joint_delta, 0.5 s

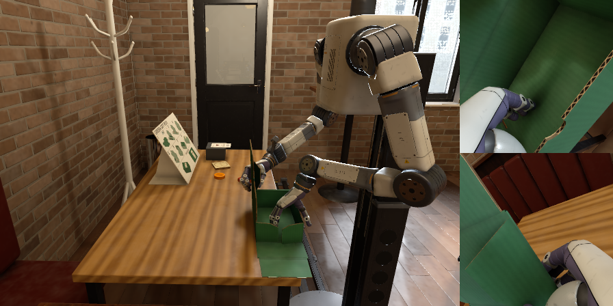R joints -16 34 -33 99 124 -15 -34, 348 -61 921, 0 92 -39, 100 0 0, 22, tips 15 30 123, 21 66 125, 4 69 124, -12 65 122, -27 67 109. L joints -22 13 -47 109 -32 -74 38, 223 74 829, -19 28 -94, -96 15 24, 96, tips 15 12 123, 21 -106 124, 4 -107 125, -13 -107 122, -28 -104 102. Torso joints 907. Base. Camera 418 993 1413, 2 -94 -33, -100 -2 0

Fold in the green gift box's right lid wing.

R509501492497498505507495t501503500i500497500m500498500r500497500l499497500 L514492508479530485479500t500500500i507493497m500501500r500501500l500500500 T499 B500500500
